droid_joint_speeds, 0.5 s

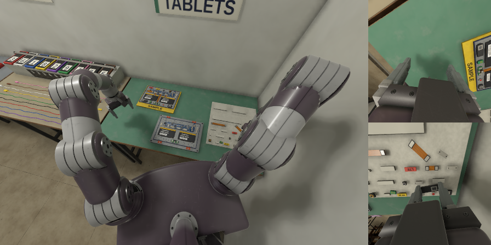R joints 51 14 31 119 -1 17 -34, 239 -414 54, 0 0 -100, -27 -96 0, 43. L joints 6 41 17 73 0 49 23, 546 242 87, 1 0 -100, 50 -87 1, 94. Torso joints 682. Base. Camera 9 -15 723, 51 -11 -85, -21 -98 0

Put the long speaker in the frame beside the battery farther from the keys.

[-0.73, -0.16, 0.06, 0.23, 0.02, -0.14, -0.57, 0.63, 0.00, 0.00, 0.00, 0.00, 0.00, 0.00, 0.00, 0.00, 0.000, 0.000, 0.000, 0.000]
